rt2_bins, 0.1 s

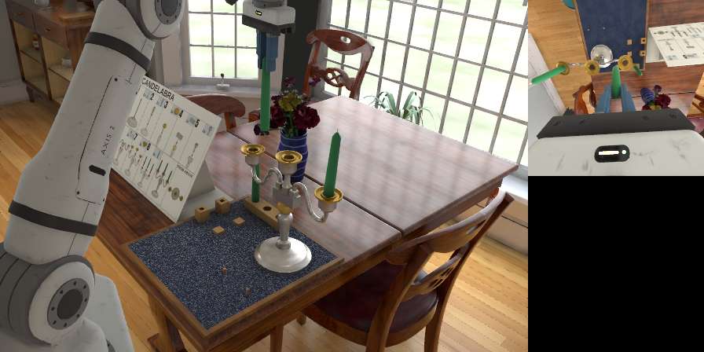R 548 376 460, 0 1 -100, -27 96 1, 16. Base. Camera 109 -573 787, 37 79 -49, 91 -41 3

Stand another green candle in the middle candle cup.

0 132 111 126 128 128 128 255 128 128 128
